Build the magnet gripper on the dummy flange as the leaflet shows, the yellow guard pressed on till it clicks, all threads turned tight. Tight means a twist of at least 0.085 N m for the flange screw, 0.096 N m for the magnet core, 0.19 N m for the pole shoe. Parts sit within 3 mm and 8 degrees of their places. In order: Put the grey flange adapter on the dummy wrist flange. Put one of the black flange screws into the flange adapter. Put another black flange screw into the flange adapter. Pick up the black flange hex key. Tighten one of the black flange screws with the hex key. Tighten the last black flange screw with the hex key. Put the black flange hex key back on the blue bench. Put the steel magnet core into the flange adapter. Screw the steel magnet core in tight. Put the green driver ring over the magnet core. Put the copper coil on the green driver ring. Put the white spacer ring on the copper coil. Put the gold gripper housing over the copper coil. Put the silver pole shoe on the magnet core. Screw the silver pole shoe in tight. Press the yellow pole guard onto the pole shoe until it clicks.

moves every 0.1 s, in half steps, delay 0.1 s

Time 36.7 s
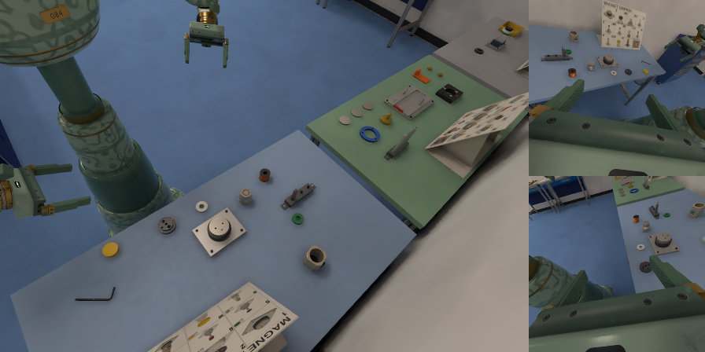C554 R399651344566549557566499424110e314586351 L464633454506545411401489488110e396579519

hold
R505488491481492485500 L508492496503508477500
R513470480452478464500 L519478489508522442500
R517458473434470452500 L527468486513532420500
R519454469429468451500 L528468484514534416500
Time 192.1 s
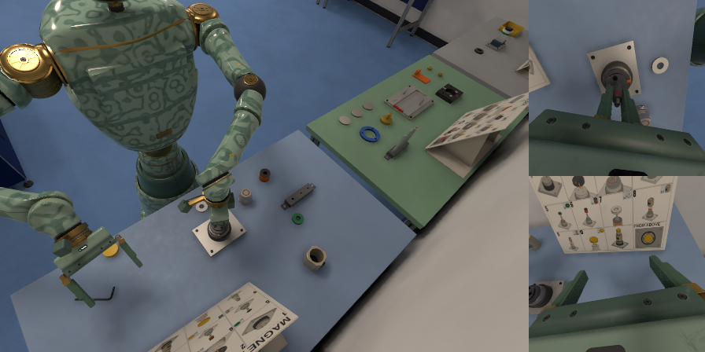C554 R430674290561557445433500426110e327627333 L485688342499600501490499600015e500623411

L500500500500610500500
L499500502500612500500
L499500502500612500500
L499500502500612500500
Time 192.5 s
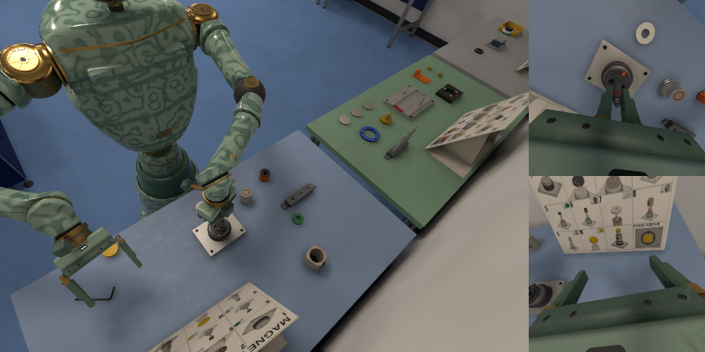C554 R430674289561557445433500426110e327627333 L485688342499600500568500573015e500626412

L501500503500612500500
L501500503500612500500
L501500503500612500500
L501500503500612500500
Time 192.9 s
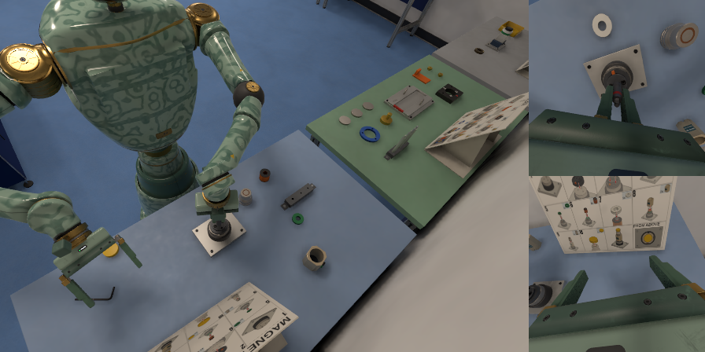C554 R430674289561557445433500426110e327627333 L485688342499600500600501496015e500630412

L503500503500610500500
L503500503500612500500
L503500503500612500500
L503500503500612500500
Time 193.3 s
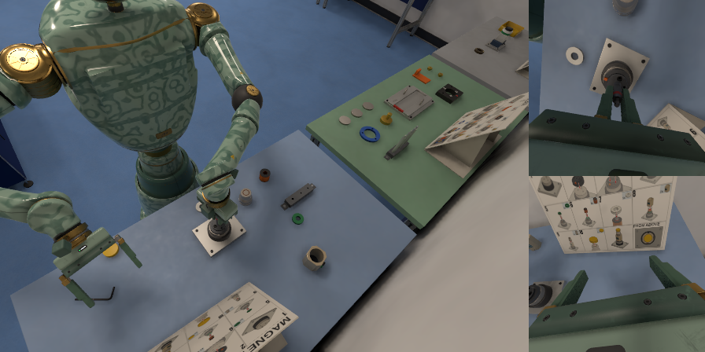C554 R430674290561557445433500426110e327627333 L485688342499600501563501422015e499633412

L505500504500612500500
L505500504500612500500
L505500504500612500500
L506500502500610500500
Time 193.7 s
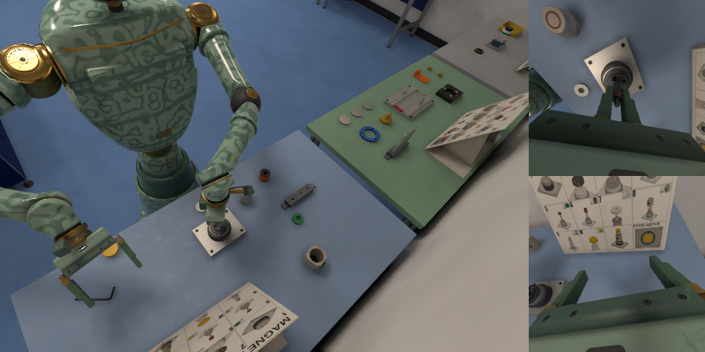C554 R430674290561557445433500426110e327627333 L484688342499600501482500402015e498635413

L506500502500610500500
L506500502498612499500
L506500502500612500500
L506500502500612500500
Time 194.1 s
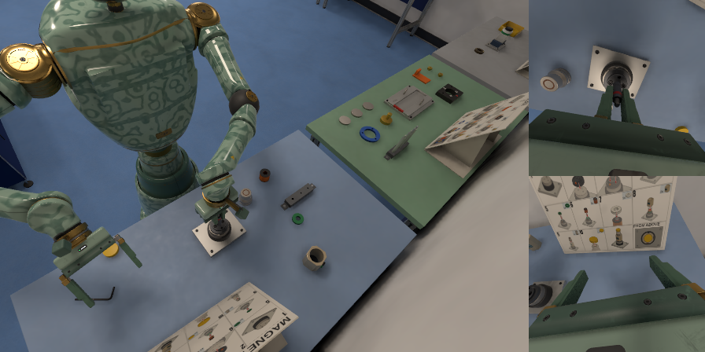C554 R430674290561557445433500426110e327627333 L485688342499600501414500448015e497637413

L506500502498612499500
L504500501500604500500
L504500501500564500500
L504500501500522500500
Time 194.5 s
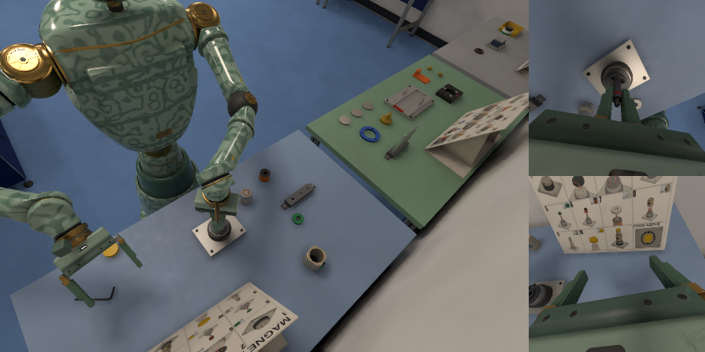C554 R430674290561557445433500426110e327627333 L485688342499600501401499516015e496639413

hold
hold
L504502501500498500514
hold
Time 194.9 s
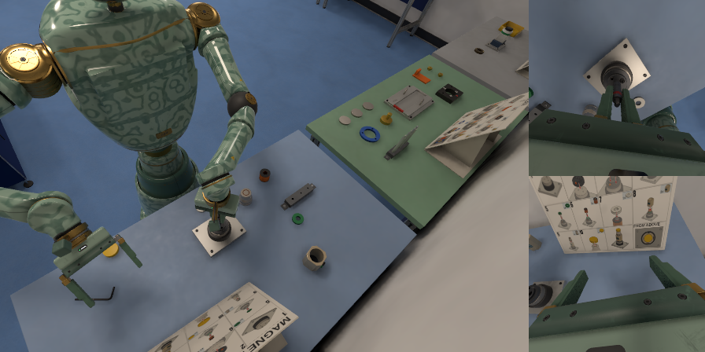C554 R430674290561557445433500426110e327627333 L485688342499600501402499518023e496639413

hold
L500498500
L500498500500492500500
L499498502500452500500e506490500
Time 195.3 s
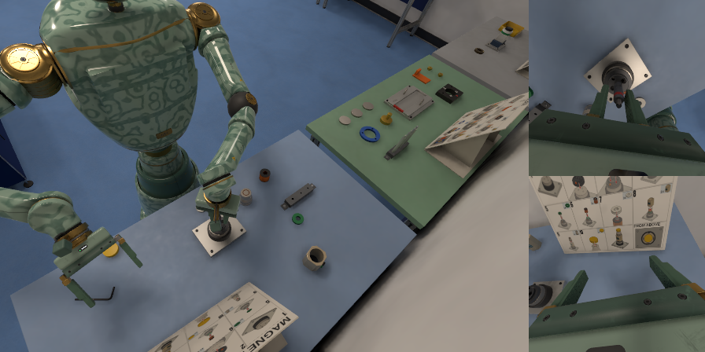C554 R430674290561557445433500426110e327627333 L485689342499600501401499515029e496639413

L499498502500410500500
L500498500500392500500
L498500499500390500500
L497500501500388500500
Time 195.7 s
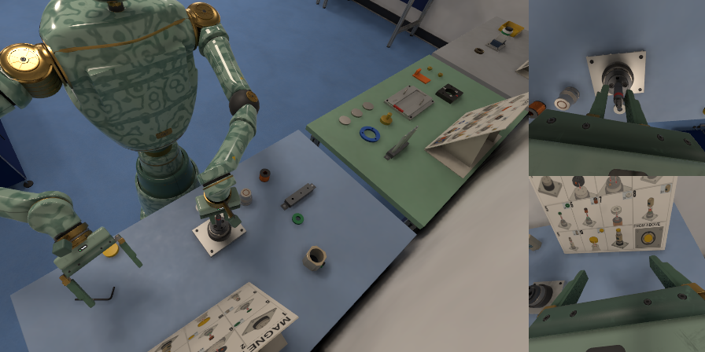C554 R430674290561557445433500426110e327627333 L485689342499600501418499443029e497637413

L499498502500388500500
L499498502500388500500
L500498500500388500500
L500498500500388500500
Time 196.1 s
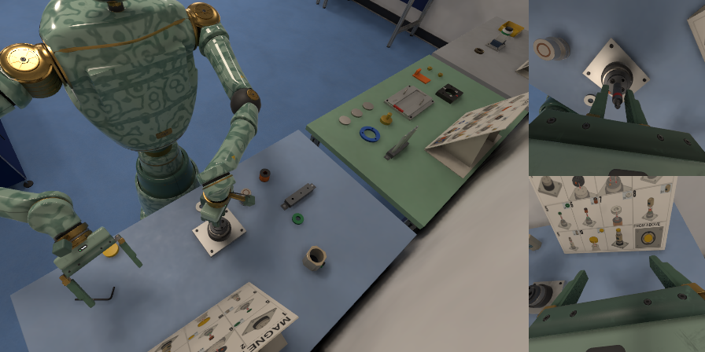C554 R430674290561557445433500426110e327627333 L485689342499600500489500401029e498635413

L499498502500388500500e507484498
L499500502500390500500
L502498501500388500500
L500498500502388501500
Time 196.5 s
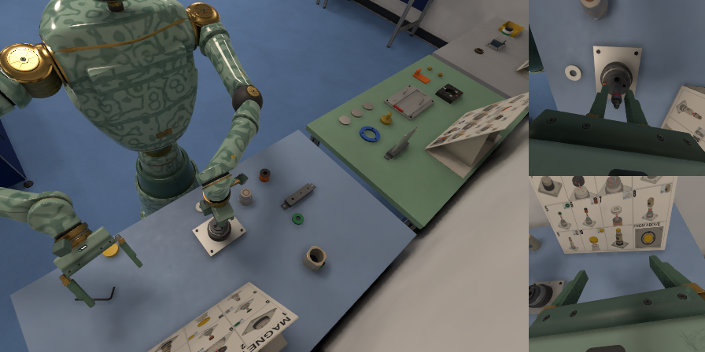C554 R430674290561557445433500426110e327627333 L485689342500600500568501427029e499632413

L500498500500388500500
L499500502500388500500
L499500502499390502500
L499498502499388502500
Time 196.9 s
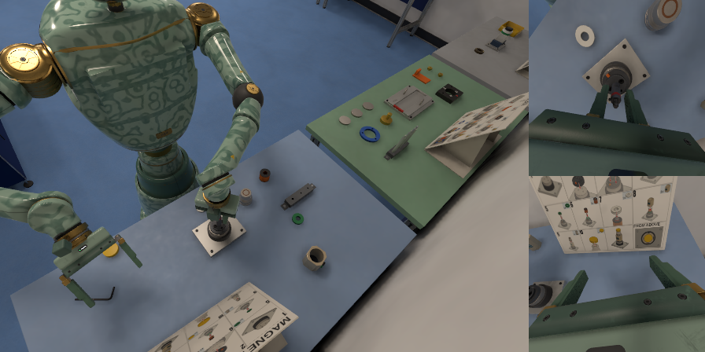C554 R430674290561557445433500426110e327627333 L485689342499600501600501503029e500630412

L499498502500388500500e505480498
L500498500500388500500
L498498499500388500500
L497498501500388500500
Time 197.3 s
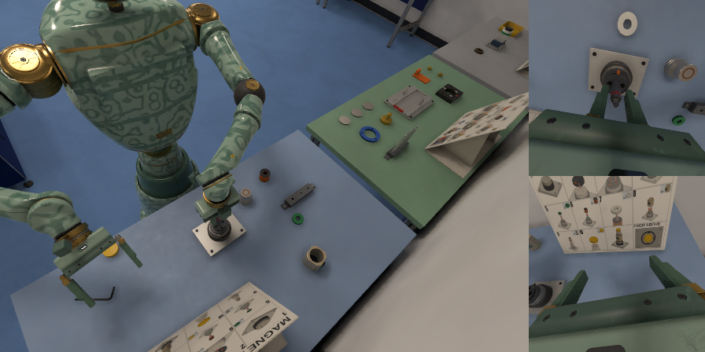C554 R430674290561557445433500426110e327627333 L485689342499600501563500578029e500626412

L499498502500390500500
L499500502499388502500
L500500500498396499500
L500498500500436500500
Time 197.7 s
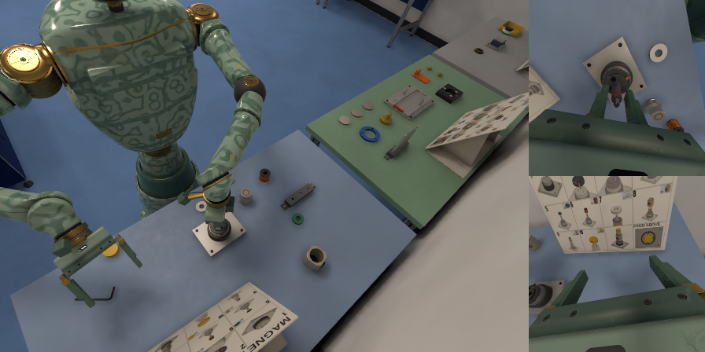C554 R430674290561557445433500426110e327627333 L485689342499600501486499599029e501623411

hold
hold
L499500502
L499500502498500499471
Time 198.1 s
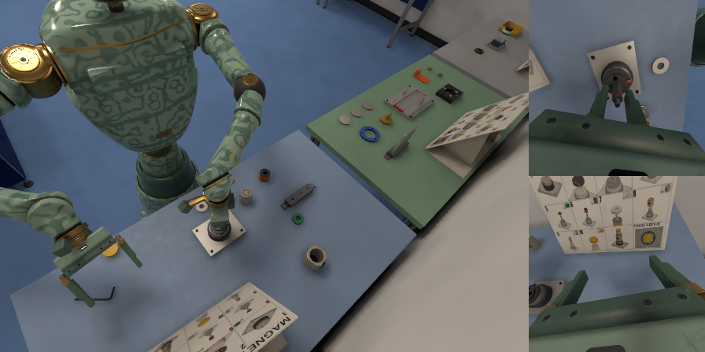C554 R430674290561557445433500426110e327627333 L485688342499600501476499597029e500623411

hold
hold
hold
L500498500500508500500
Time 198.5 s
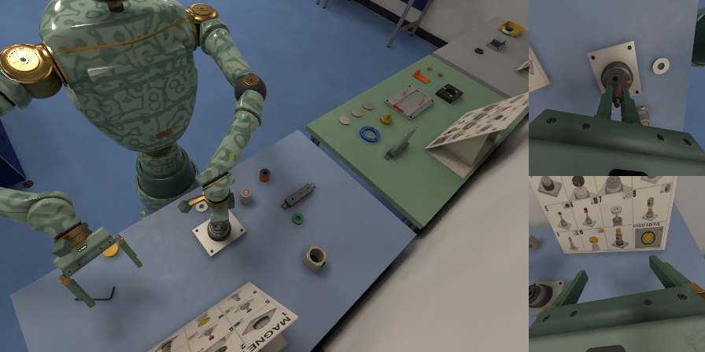C554 R430674290561557445433500426110e327627333 L485689342499600500476499597015e501623411

L500498500500548500500
L499498502500590500500
L501498503500608500500
L501498503500610500500
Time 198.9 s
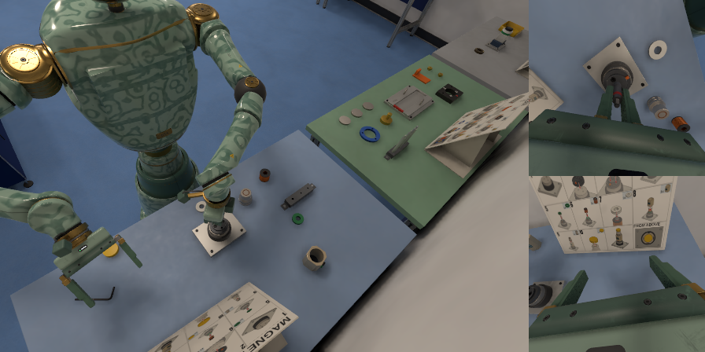C554 R430674289561557445433500426110e327627333 L485689342499600500532500595015e501625412

L501498503500612500500e498508499
L501498503500612500500
L501498503500610500500
L501498503500612500500
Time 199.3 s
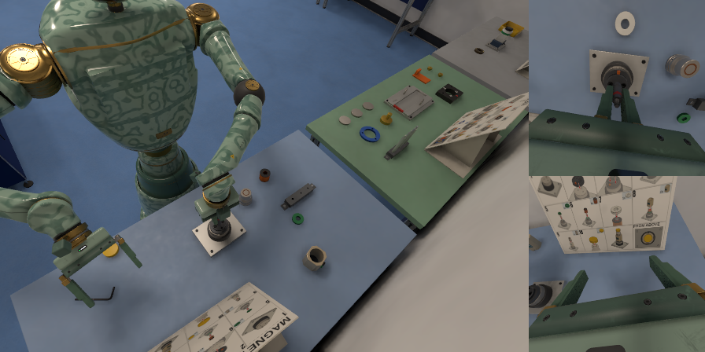C554 R430674289561557445433500426110e327627333 L485689342499600500592501539015e500628412

L501498503500612500500
L503498503500612500500
L503498503500612500500
L503498503500612500500
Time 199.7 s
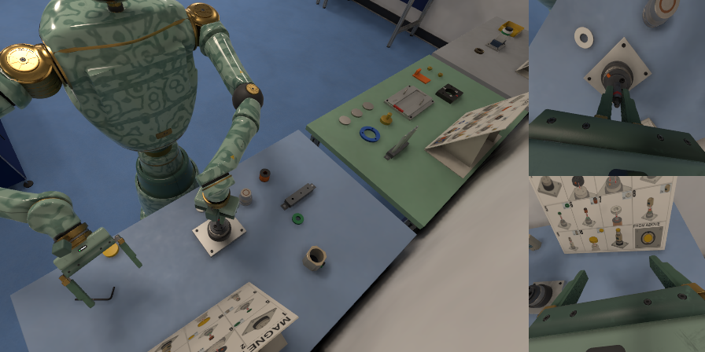C554 R430674289561557445433500426110e327627333 L485689342499600501590501456015e499631412

L503498503500612500500
L503498503500612500500
L503498503500612500500
L505498504500612500500
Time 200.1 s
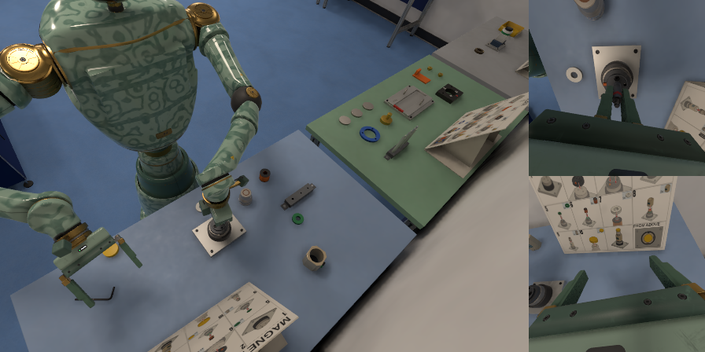C554 R430674290561557445433500426110e327627333 L484689342499600501525501403015e498634412

L506498502500610500500
L506498502500612500500
L506498502500612500500
L504498501500612500500
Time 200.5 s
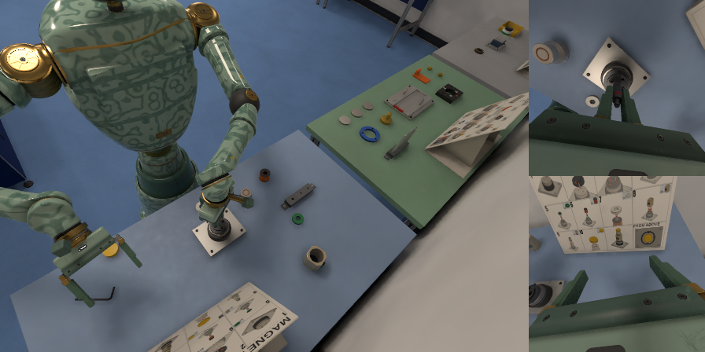C554 R430674290561557445433500426110e327627333 L484689342499600501443500418015e497637413

L504498501500610500500
L504498501500612500500
L504498501500612500500
L504498501500604500500
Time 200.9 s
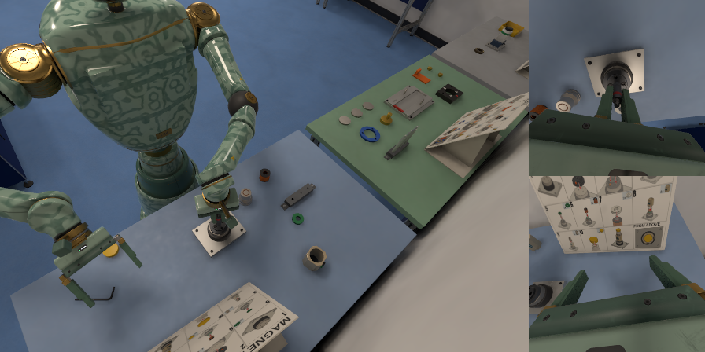C554 R430674290561557445433500426110e327627333 L485689342499600501401499489015e496639413

L504498501500564500500
L504498501500522500500
hold
hold
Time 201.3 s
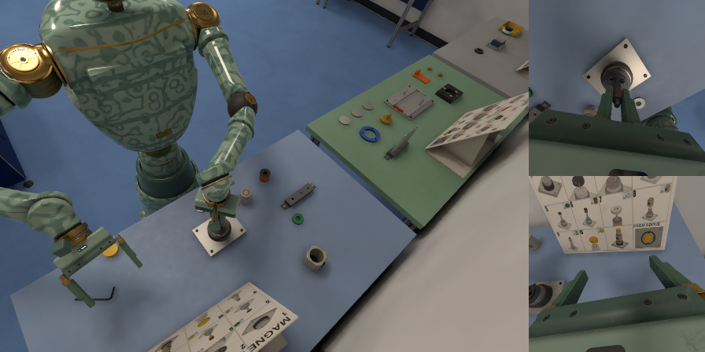C554 R430674290561557445433500426110e327627333 L485689342499600501402499518015e496639413

L504498501500498500514
hold
hold
hold
L497500501500492500500
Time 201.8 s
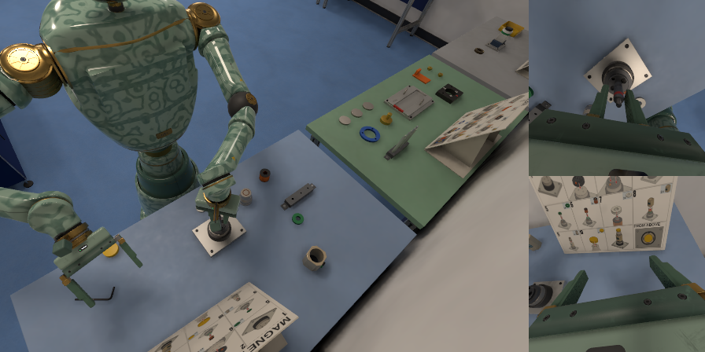C554 R430674290561557445433500426110e327627333 L485689342499600501401499517029e496639413

L499500502500452500500
L500500500500410500500e508488501
L500498500500392500500
L500498500500390500500
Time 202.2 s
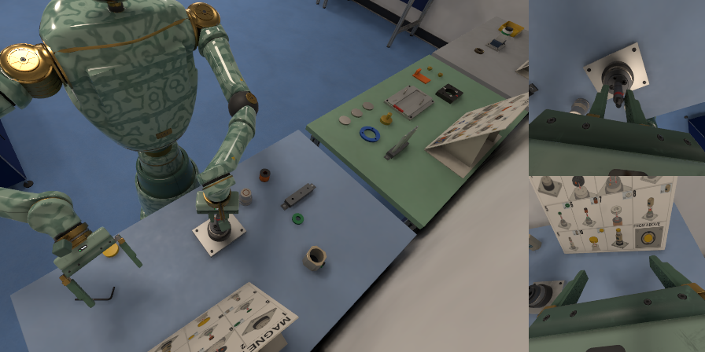C554 R430674290561557445433500426110e327627333 L485689342499600501404500472029e497637413

L497498501500388500500
L499498502500388500500
L500498500500388500500
L500500500500388500500
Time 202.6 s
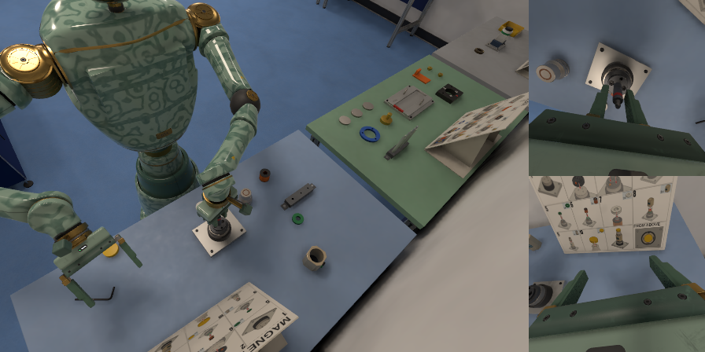C554 R430674290561557445433500426110e327627333 L485689342499600501458500409029e498636413

L499500502500388500500
L499498502500388500500
L500498500500388500500
L500498500500388500500
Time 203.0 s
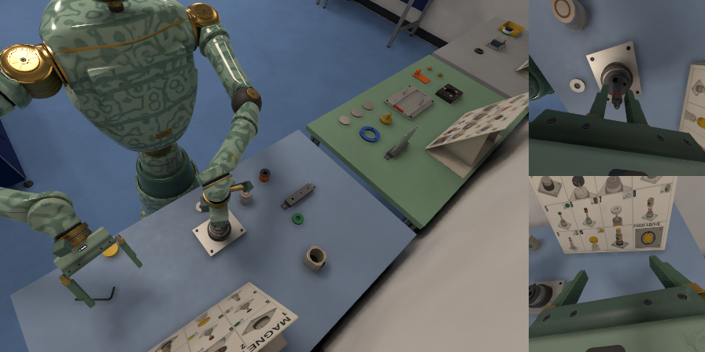C554 R430674290561557445433500426110e327627333 L485689342499600500542501409029e499634412

L499498502500390500500e506482500
L499498502500390500500
L499498502499388502500
L500500500499388502500
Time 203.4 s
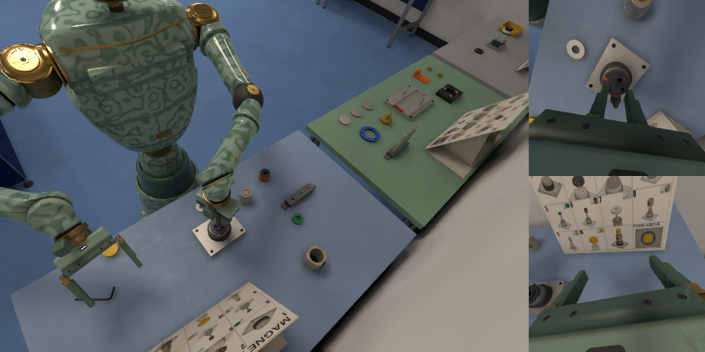C554 R430674290561557445433500426110e327627333 L485689342499600500596501471029e500630412

L500498500500388500500
L497500501500388500500
L499498502500390500500
L500498500499390502500
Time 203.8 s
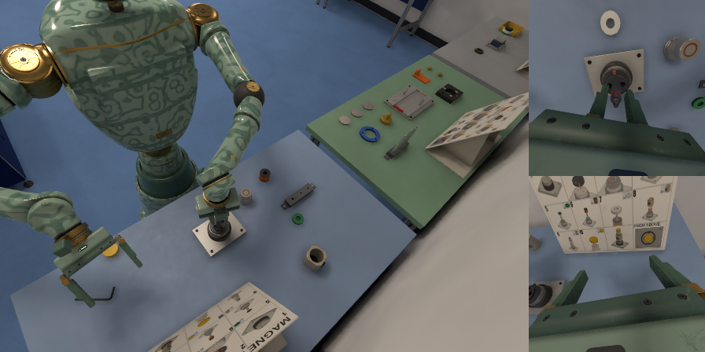C554 R430674290561557445433500426110e327627333 L485689342500600500585500553029e500628412

L500500500500388500500
L499498502500388500500e501478496
L499498502500388500500
L499498502499396502500
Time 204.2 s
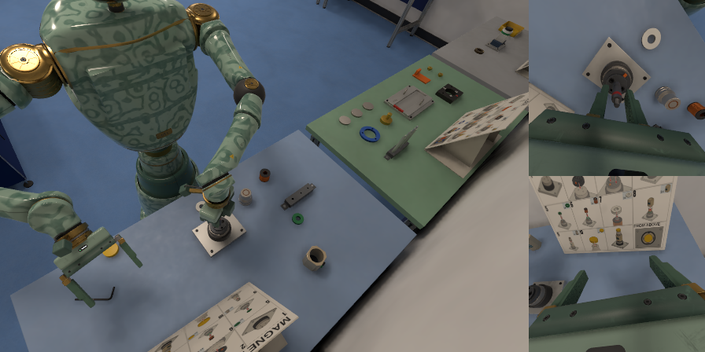C554 R430674290561557445433500426110e327627333 L485689342500600501515499599029e500624411

L499500502499436502500
L500498500500478500500
hold
hold
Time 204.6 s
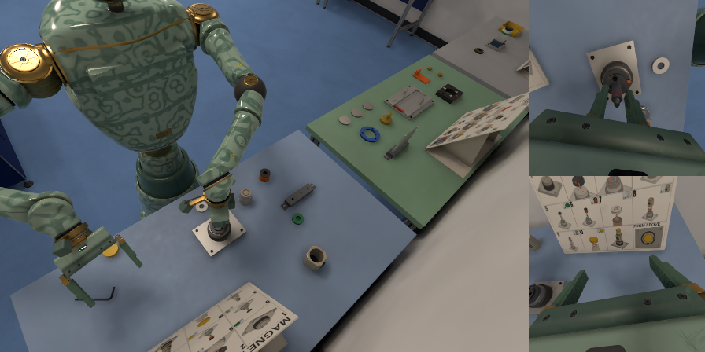C554 R430674290561557445433500426110e327627333 L485689342499600501475499597029e500623411

L499500502500502500471
hold
hold
hold
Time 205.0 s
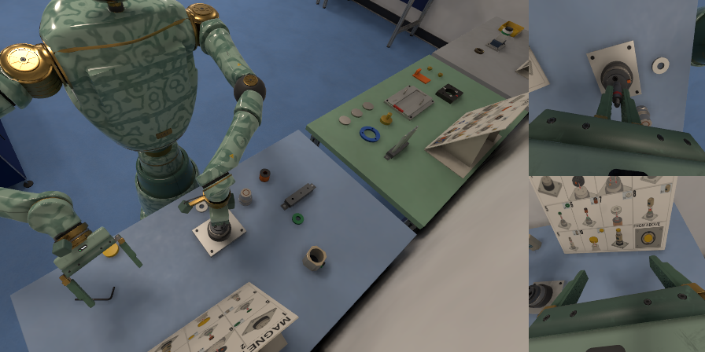C554 R430674290561557445433500426110e327627333 L485689342499600501476499597015e500623411

L500498500500508500500
L500498500500546500500
L499498502498588499500
L499498502500608500500
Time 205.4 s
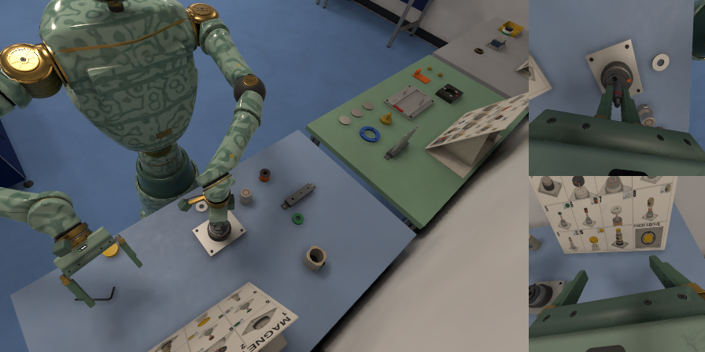C554 R430674290561557445433500426110e327627333 L485689342499600501501499600015e501624412

L499498502500612500500
L501498503500612500500
L501498503500612500500
L501498503500612500500
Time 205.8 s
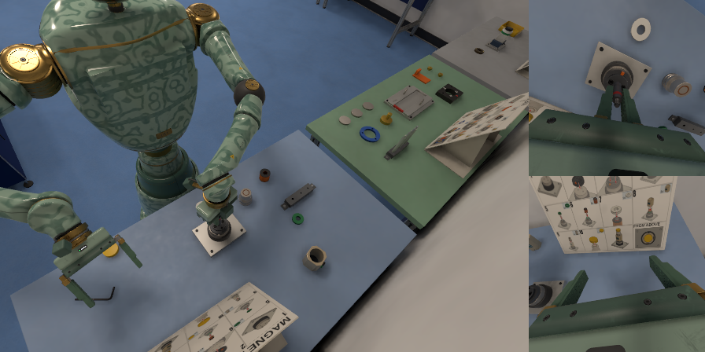C554 R430674289561557445433500426110e327627333 L485689342499600500576500565015e500628412

L501498503500612500500
L501498503500612500500
L503498503500610500500
L503498503500612500500
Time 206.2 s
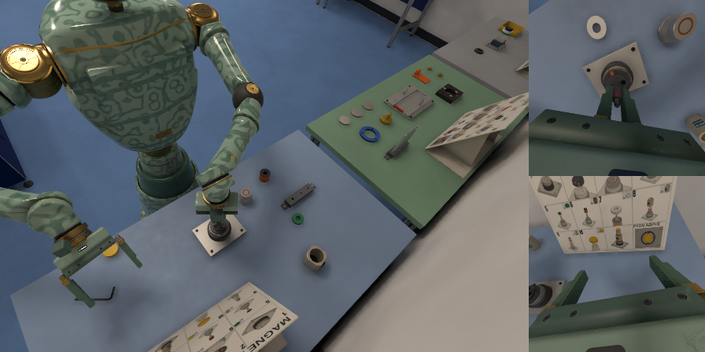C554 R430674289561557445433500426110e327627333 L485689342499600501599501486015e499631412

L503498503500612500500
L503498503500612500500
L503498503500612500500
L505498504500612500500e501504503
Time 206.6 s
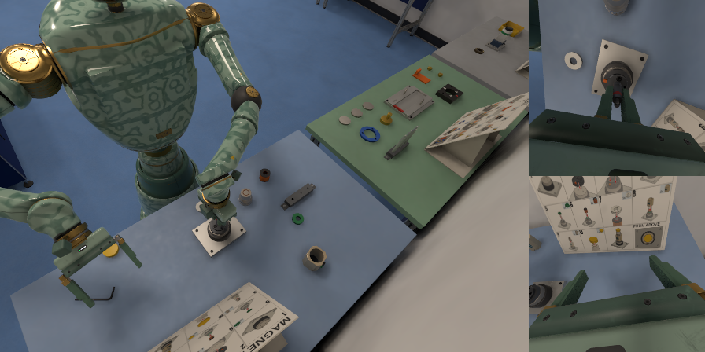C554 R430674290561557445433500426110e327627333 L484689342499600501554501416015e498634412

L505498504500612500500
L506498502500610500500
L506498502500612500500
L506498502500612500500
